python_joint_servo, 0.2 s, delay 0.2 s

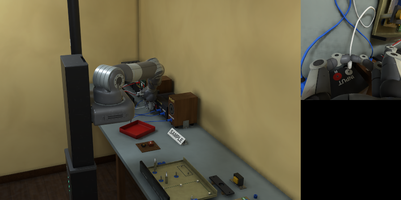R joints -35 94 52 45 -55 40 -45, 469 718 846, -5 50 -86, -9 86 50, 0, tips 0 -13 158, 30 106 172, 0 8 160, -30 95 176. Torso joints 921. Base. Camera -293 -1682 1860, 29 89 -36, 95 -31 0
arm.servo_j([-0.617, 1.633, 0.905, 0.783, -0.954, 0.697, -0.780])
arm.gripper.move(0.000)
arm.move_thumb(0.000, -0.013, 0.158)
arm.move_index(0.030, 0.106, 0.172)
arm.move_middle(0.000, 0.008, 0.160)
arm.move_ring(-0.030, 0.095, 0.176)
torso.move(0.921)
base.move(0.000, 0.000, 0.000)

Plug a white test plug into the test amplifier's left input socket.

arm.servo_j([-0.624, 1.647, 0.911, 0.749, -0.953, 0.714, -0.816])
arm.move_thumb(0.000, -0.009, 0.156)
arm.move_index(0.030, 0.108, 0.171)
arm.move_middle(0.000, 0.001, 0.156)
